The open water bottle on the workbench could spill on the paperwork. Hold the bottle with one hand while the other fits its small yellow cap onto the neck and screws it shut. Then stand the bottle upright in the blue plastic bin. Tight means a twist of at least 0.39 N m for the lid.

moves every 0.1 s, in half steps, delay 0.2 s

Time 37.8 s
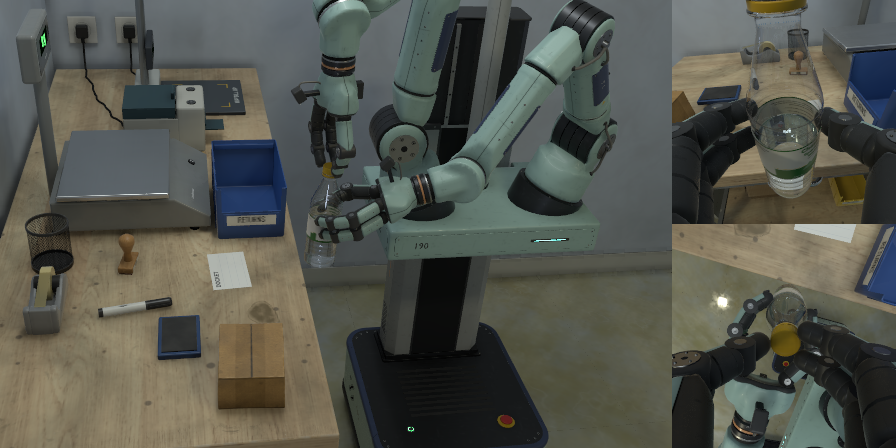C531 R507672590500600500463500593023t500476677i515522679m485520678e559594662 L506702590406531489488500599053t500541676i515466678m485465678e623617632

Rt500515495i500487496m500490496
Rt500515495m500489496
Rt500514495i500488496
R500504500500510500500t500514494i500487495m500489496
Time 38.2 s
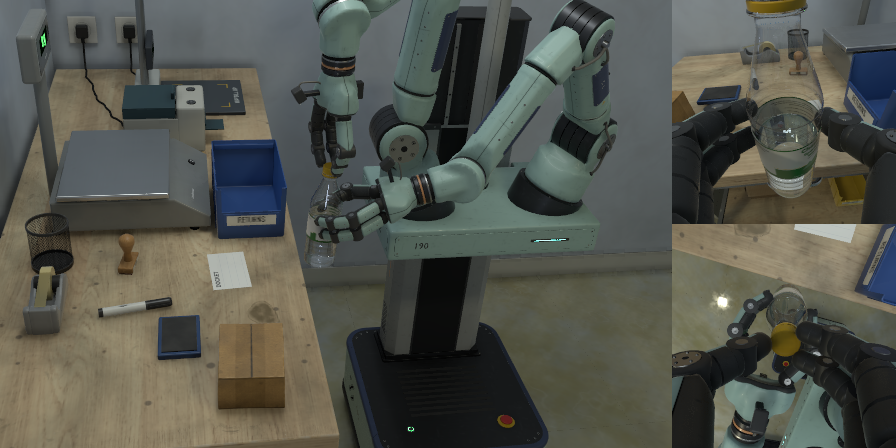C531 R507672590500600500463500593019t500478676i515520678m485519677e559594662 L506702590406531489488499599053t500541676i515466678m485465678e623617632

R500508498500530500500t500515494i500486495
R500508498500542500500t500516494i500485495m500488496e535508471
R500506498500544500500t500517493i500484495m500486495
R500504500500542500500t500519492i500484494m500484494
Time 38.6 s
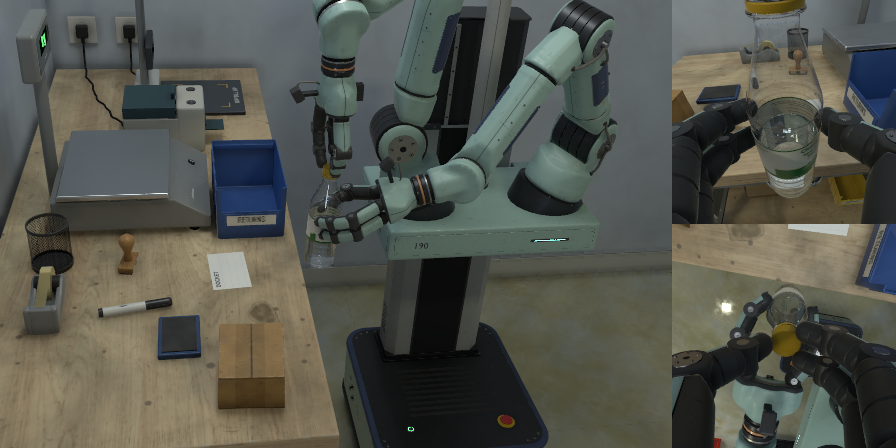C531 R507673590500600500480500598018t500478676i515520678m485519677e563595659 L506703590406531489489499599053t500540676i515466678m485465678e623617632

R498504500500538500500t500518493i500486495
R498506500500528500500t500514495i500490496m500487495
R500506500t500509497i500493497m500489496 Lm500519495
R500506502502506500500t500505499i500496499m500492498
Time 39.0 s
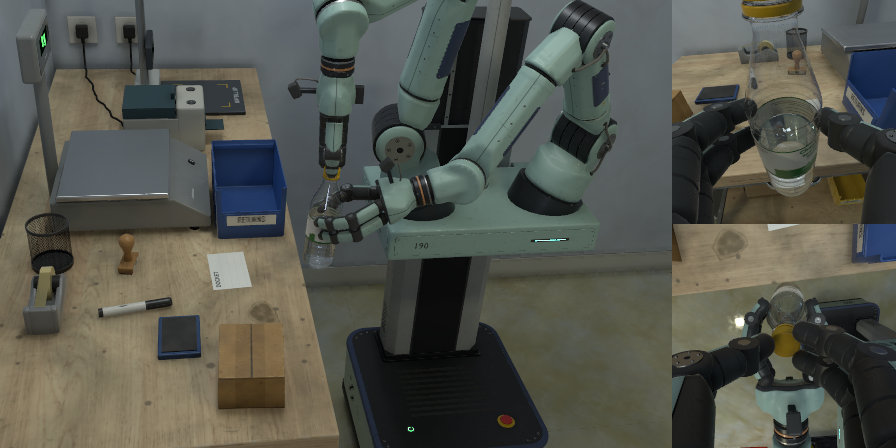C531 R507672590500600499505501600015t500480675i515517677m485519678e568597655 L506703591406531490489499599053t500540676i515465678m485464679e623617631

Rt500501500i500499500m500495498
hold
R500508502500506500500
R500510502500520500500
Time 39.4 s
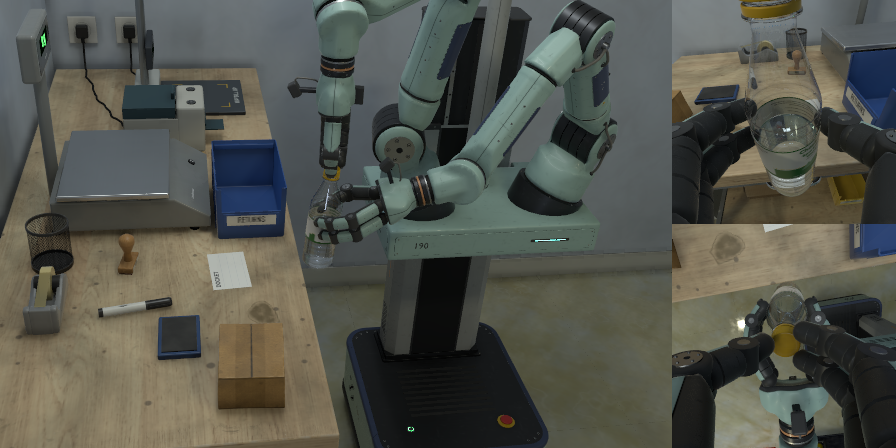C531 R507672590500600500506500600017t500479675i515518678m485520678e568597654 L506703590406531490489499599053t500540676i515465678m485464679e623617631

R500512500502534500500 L502494500498498500500
R500512500502538500500
R500510500500536500500t500502500i500501500
R500510502500526500500t500503499m500491498
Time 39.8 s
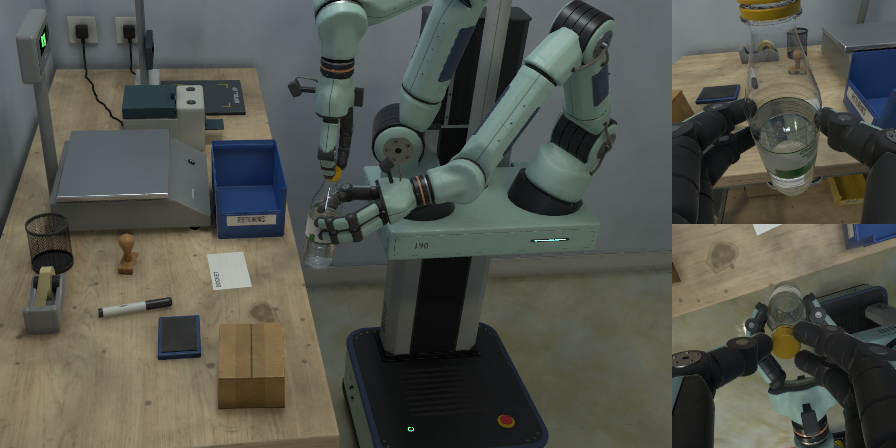C531 R507673590500600500525500597019t500478675i515517677m485522678e572599651 L506703590406531489489500599053t500540676i515465678m485464679e623617631

R498508500500516500500t500505499i500501501m500490498
Ri500499500
R500506500t500507498m500489497
hold
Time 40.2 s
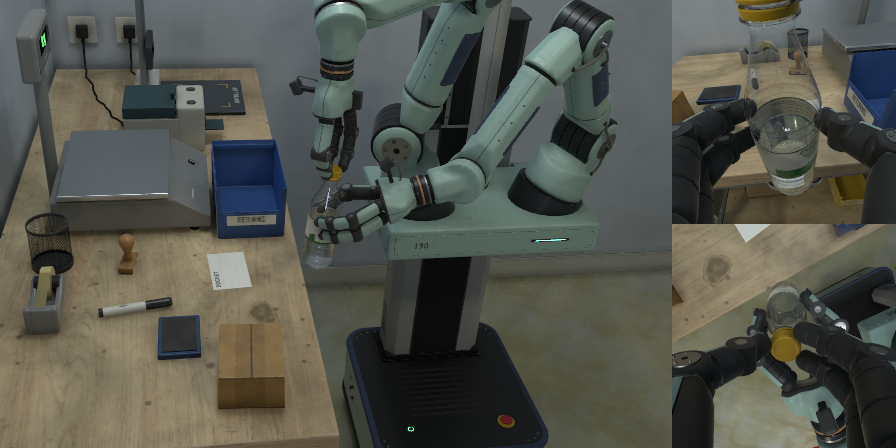C531 R507674590500600500537500593020t500477676i515518677m485523678e574600648 L506703590406531489489500599053t500540676i515465678m485464679e623617632

Rt500508497i500497499m500487496
hold
R500504500t500504499i500498499m500493498
R500502500t500500501i500501500m500500501
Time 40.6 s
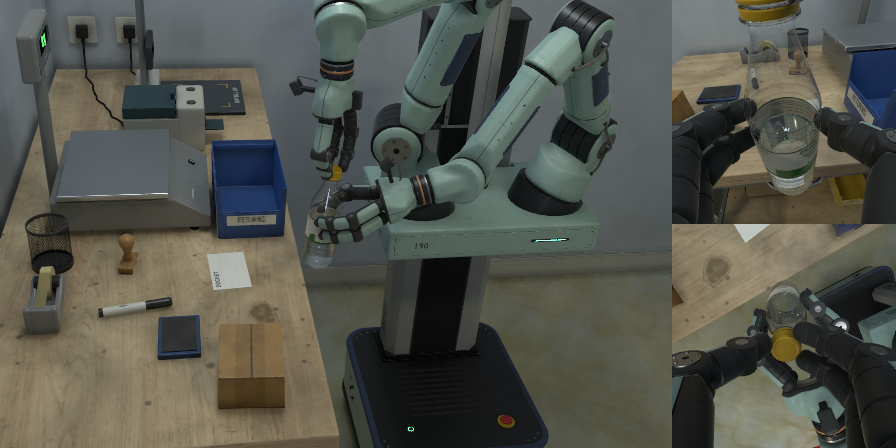C531 R507674590500600500537500593020t500478676i515517677m485523678e574600648 L506703590406531489488500599053t500540676i515465678m485464679e623617632

Rt500499500m500501500
R500500500t500499500i500501500
R494498498500494500500i500501500m500500499 L496500500
R484494495500482500500t500498500i500502500m500501500 L484504495498500498500
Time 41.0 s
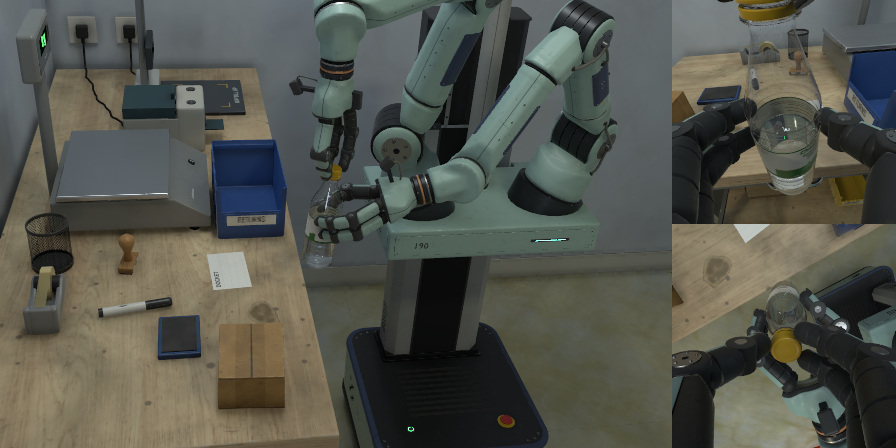C531 R507674590500600500537500593023t500476676i515519677m485525678e574600648 L506702590406531489488500599053t500540676i515465678m485464678e623617632

R470494491500470500500t500494500i500506500m500505500 L470508493498500496500
R458494488500460500500t500493500i500511500m500506499 L458514490498500494500
R451496486500452500500i500512501m500504500 L451514486498500494500
R443498486500446502500t500498501i500506501m500501500 L445514482496500494500
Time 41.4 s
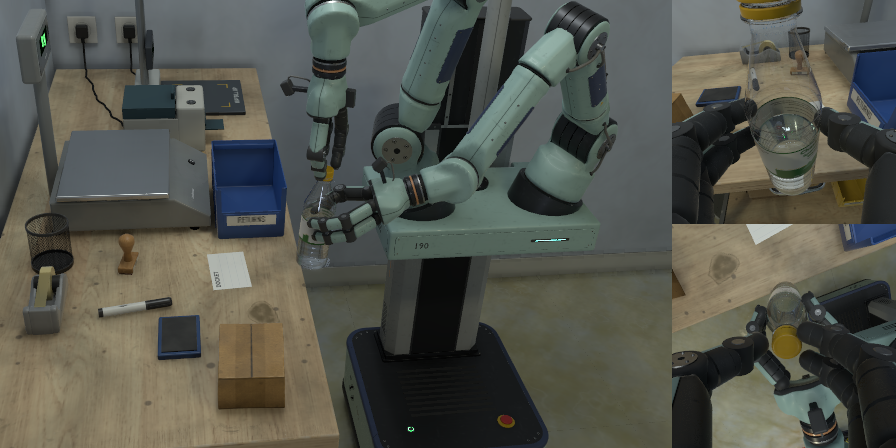C531 R502673588500600500522500598030t500472676i515522677m485528678e569598649 L502703589406533489489500599053t500540676i515465678m485465678e621618632

R443504486500444502500 L445514482496498494500
R446512488500444500500i500499500 L451516486498498494500
R458516492498446500500 L462516488
R472518495498450500500i500499500 L474516491498500496500
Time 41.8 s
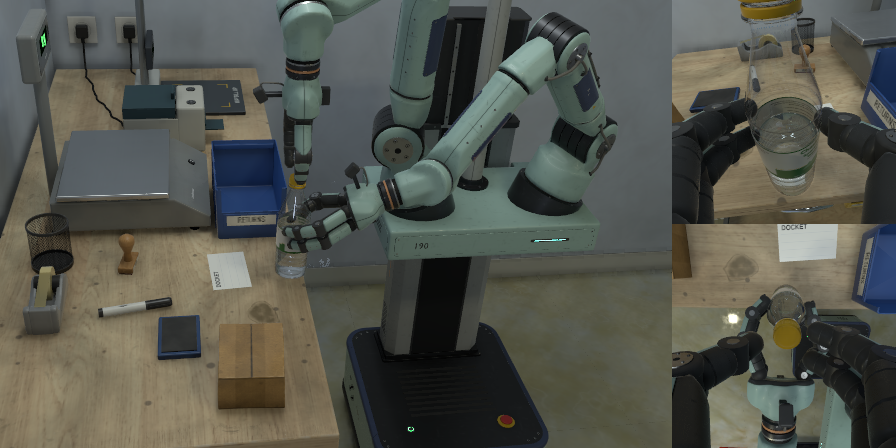C531 R489673585500600500477500597038t500469677i515530678m485530678e546595652 L489707585408537488489503599053t500540676i515466678m485465678e611625630

R484518497500456502500 L484516495
R490518498500464502500 L492516500
R494514498500476500500 L496512498
R498506500500488500500
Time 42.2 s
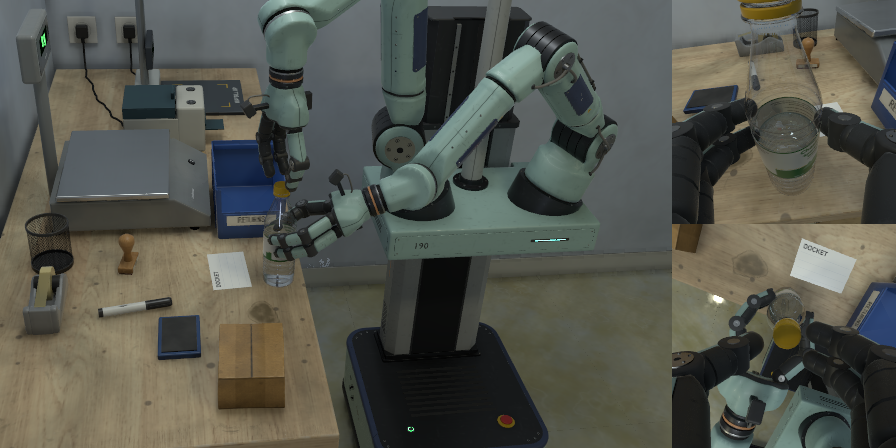C531 R485677584500600500449500586038t500469677i515530678m485530678e538594655 L484711584409539488489504599053t500540676i515466678m485465678e607628629

L500500500
hold
hold
R500502502t500503500i500498500m500498500
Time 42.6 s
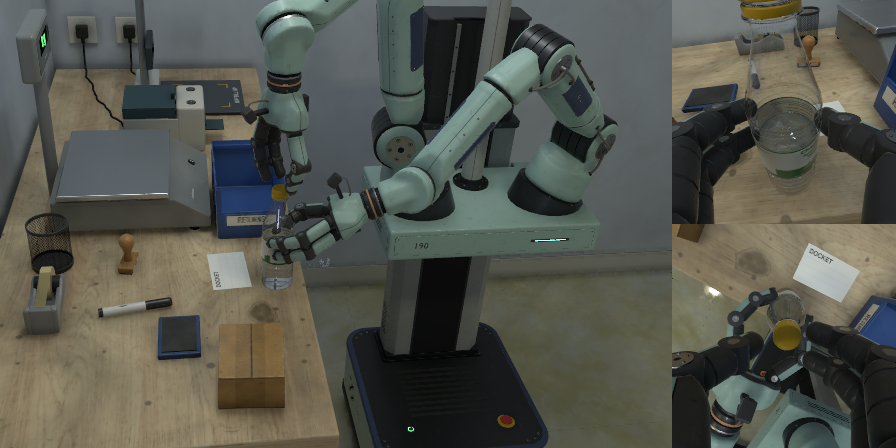C531 R484678584500600500442500582038t500469677i515530678m485530678e535595655 L484712584409539488489504599053t500540676i515466678m485465678e606629629

R500504502t500506500i500495500m500495500
R500506500i500491500m500492500e506500496
R500506500t500506500i500495500m500490500
R500506500t500506500i500495500m500495500 L502500500
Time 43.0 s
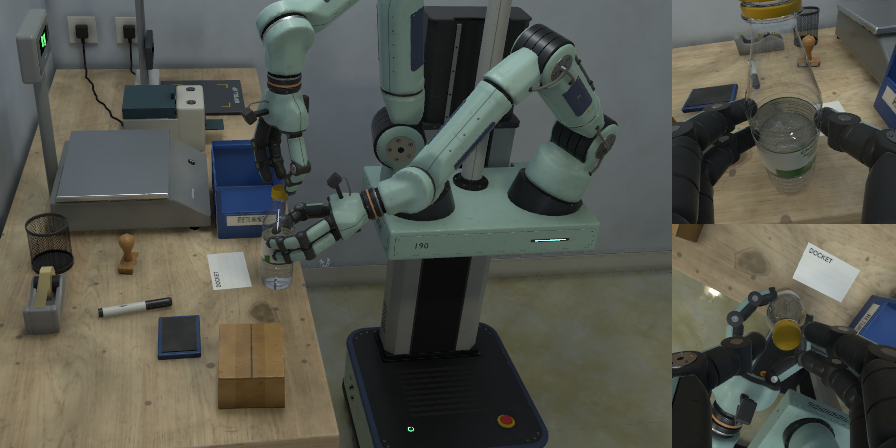C531 R484679584500600500443500582029t500474677i515525678m485526678e536595655 L484712584409539488489504599053t500540676i515466678m485465678e606629629

R502506500t500503500i500499500m500499500
R500508500t500505498i500495499m500497499
R500510500t500502500i500498500m500498500
R500510500t500502500i500499500m500499500
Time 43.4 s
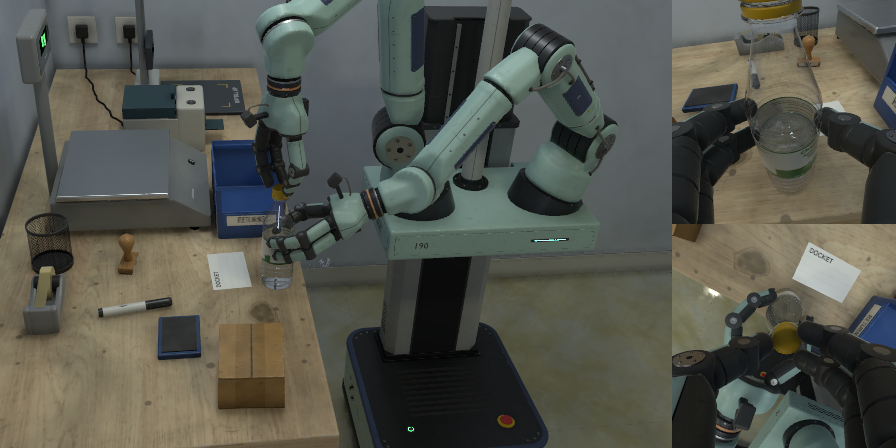C531 R484680584500600500443500582020t500479677i515521678m485521678e536595655 L484712584409539488489504599053t500540676i515466678m485465678e606629629

R502512502t500505499i500497499m500497499
hold
R500510502
hold
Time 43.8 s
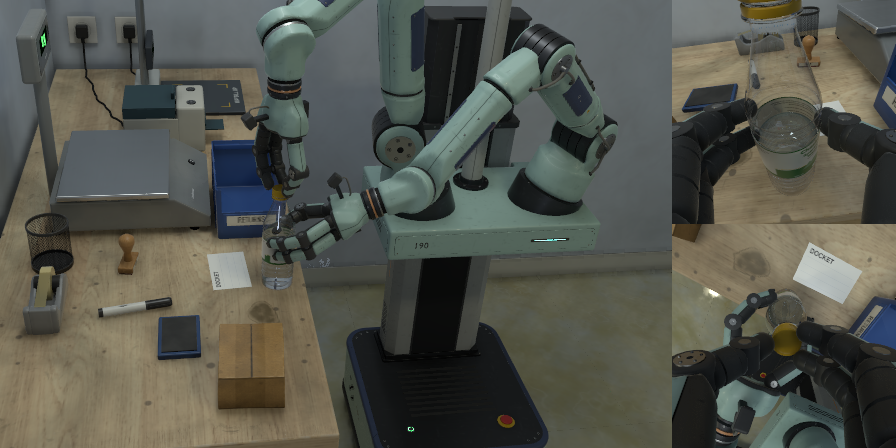C531 R484681584500600500442500582018t500480677i515521678m485520678e535595655 L484712584409539488489504599053t500540676i515466678m485465678e606629629

hold
hold
hold
R500512500
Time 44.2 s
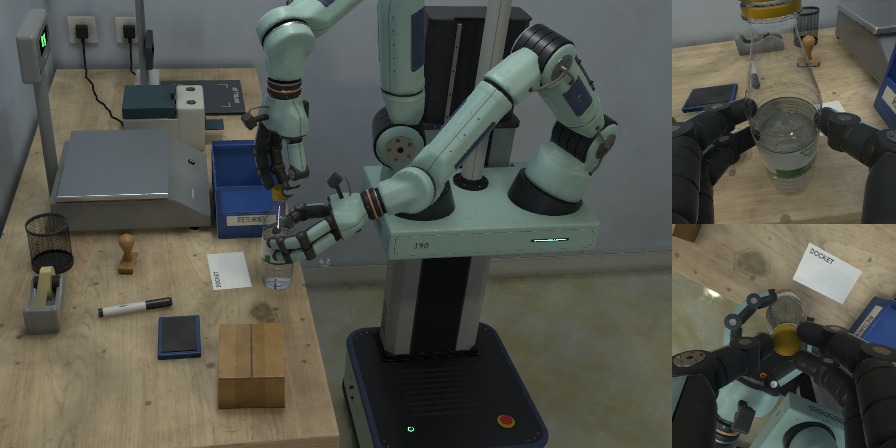C531 R484681584500600500442500582018t500480676i515521678m485520678e535595655 L484712584409539488489504599053t500540676i515466678m485465678e606629629

R500514500
R500516502
R500518502500506498500
R500518502500510498500
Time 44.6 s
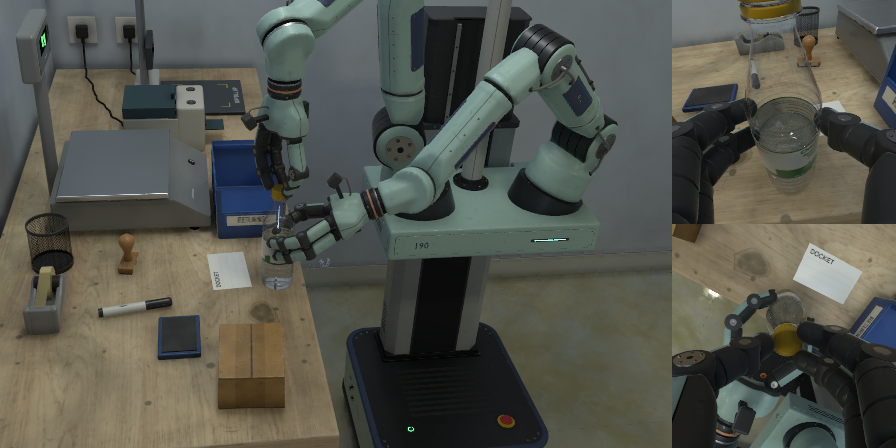C531 R484681584500600500442500582018t500480676i515521678m485520677e535595655 L484712584409539488489504599053t500540676i515466678m485465678e606629629

R500518502500516500500
R500518502502520500500
R500518502502524498500
R498518500500524498500
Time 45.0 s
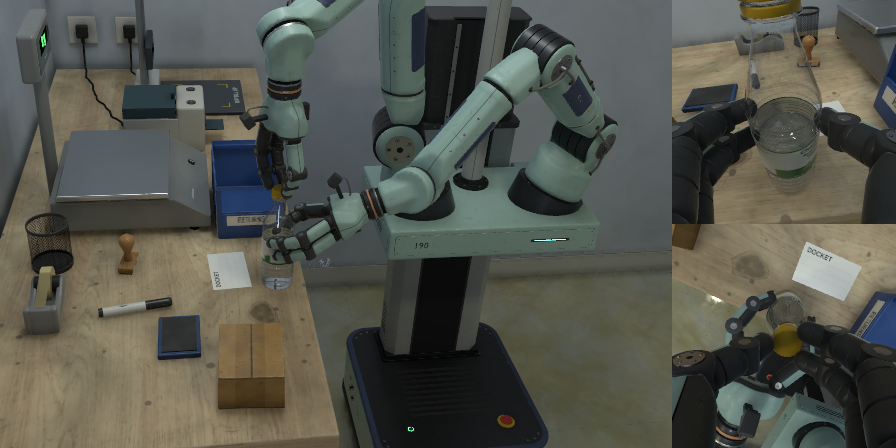C531 R484682584499600500451500587019t500480676i515521677m485521677e536595654 L484712584409539488489504599053t500540676i515465678m485465678e606629629

R500518502500524498500
R502516502500520500500t500507498i500496500m500494499
R500512500500512500500t500508497i500495499
Rt500509497m500493499
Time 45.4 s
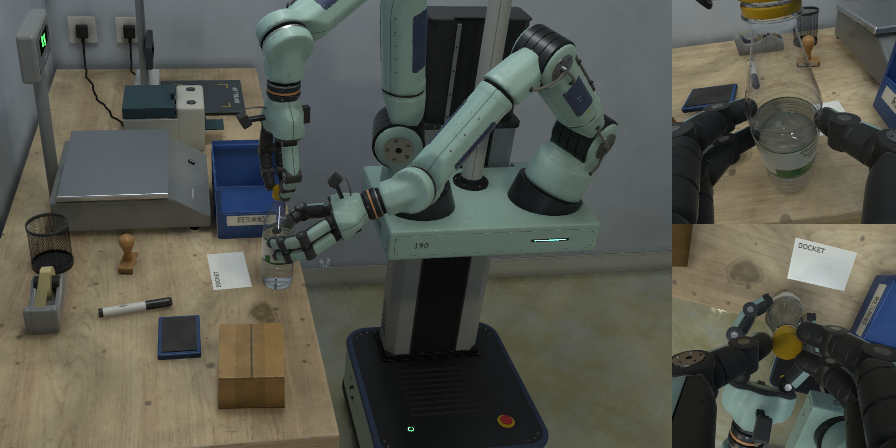C531 R484682584500600500465500594020t500478677i515521677m485522678e538595653 L484712584409539488489504599053t500540676i515466678m485465678e606629629

Ri500493498m500492498
R500510502500502498500t500510497m500491498
hold
Rt500512496i500492498m500490497
